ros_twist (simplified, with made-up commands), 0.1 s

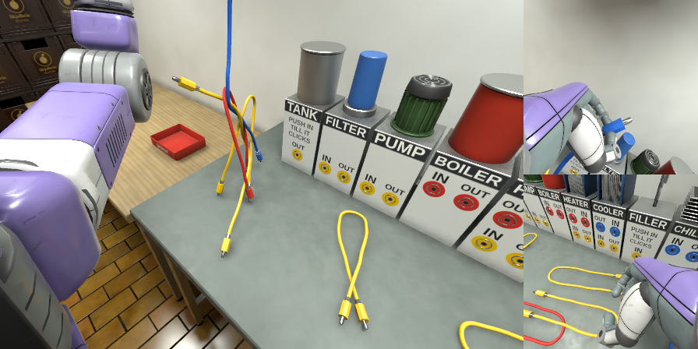R 423 -401 193, -26 41 -87, 96 18 -21, 16, tips 17 25 106, 17 68 107, 6 43 74, -10 40 66. L 512 405 574, 47 -72 -51, -84 -55 0, 2, tips 18 -35 105, 18 -59 109, 6 -45 63, -10 -43 56. Base. Head 42 40. Camera 131 57 518, 57 51 -64, 67 -74 0

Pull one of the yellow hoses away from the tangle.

right_twist: {linear: {x: 0.000, y: 0.000, z: 0.000}, angular: {x: 0.00, y: 0.00, z: 0.00}}
right_gripper: {position: 0.016}
right_thumb: {thumb_x: 0.000, thumb_y: 0.000, thumb_z: 0.000}
right_index: {index_x: 0.000, index_y: 0.000, index_z: 0.000}
right_middle: {middle_x: 0.000, middle_y: 0.000, middle_z: 0.000}
right_ring: {ring_x: 0.000, ring_y: 0.000, ring_z: 0.000}
left_twist: {linear: {x: -0.014, y: -0.125, z: 0.012}, angular: {x: -0.01, y: -0.01, z: -0.20}}
left_gripper: {position: 0.000}
left_thumb: {thumb_x: 0.000, thumb_y: 0.000, thumb_z: 0.000}
left_index: {index_x: 0.000, index_y: 0.000, index_z: 0.000}
left_middle: {middle_x: 0.000, middle_y: 0.000, middle_z: 0.000}
left_ring: {ring_x: 0.000, ring_y: 0.000, ring_z: 0.000}
cmd_vel: {linear: {x: 0.000, y: 0.000}, angular: {z: 0.00}}
head: {pan: 0.00, tilt: 0.00}
